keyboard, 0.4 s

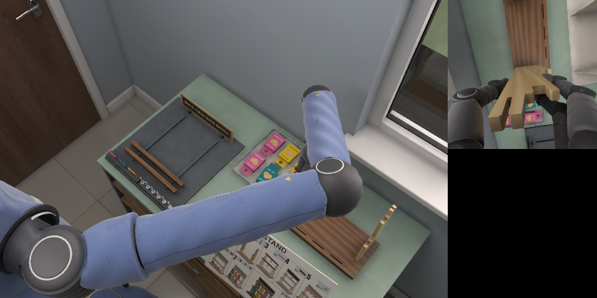R 254 1379 763, 5 99 -11, -81 -2 -58, 42, tips 0 -35 176, 15 45 179, -15 15 173. Base. Camera 1620, -4 85 53, 100 4 0

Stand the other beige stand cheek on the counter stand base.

> f2 z20 thumb 0 -11 0 index 0 12 0 middle 0 19 3
